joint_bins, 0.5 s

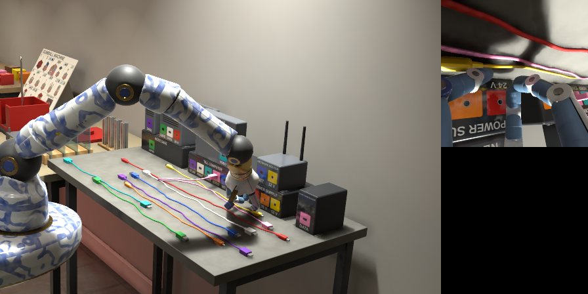R joints 44 46 17 82 37 47 -146, 638 -196 30, 49 42 -77, -10 90 43, 17, tips 0 -36 147, 7 3 146, -6 2 145. Torso joints 414. Base. Camera -424 -1419 653, 59 75 -28, 80 -60 6

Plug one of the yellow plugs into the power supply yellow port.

130 113 128 143 131 118 132 23 128 131 127 128 128 128 128 128 128 128 128 128 128
